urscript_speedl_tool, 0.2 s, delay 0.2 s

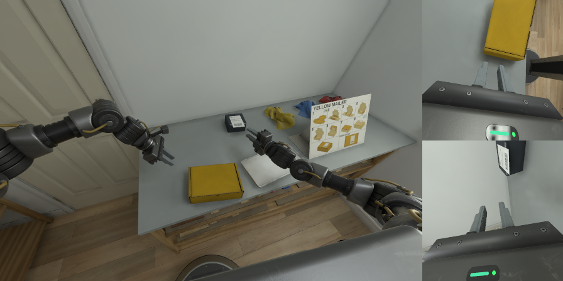R 192 522 554, -48 16 86, 2 99 -17, 28. L -169 517 381, 50 87 6, 11 0 -99, 22. Base. Head -11 46. Camera 1519, 0 72 69, 100 0 0

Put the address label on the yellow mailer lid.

speedl(in_tool([0.104, 0.059, 0.191, 0.02, 0.05, 0.01]), a=5) # right
rq_move(190) # right
speedl(in_tool([0.000, 0.000, 0.000, 0.00, 0.00, 0.00]), a=5) # left
rq_move(203) # left
set_base([0.000, 0.000, 0.00])
set_head([0.00, 0.00])
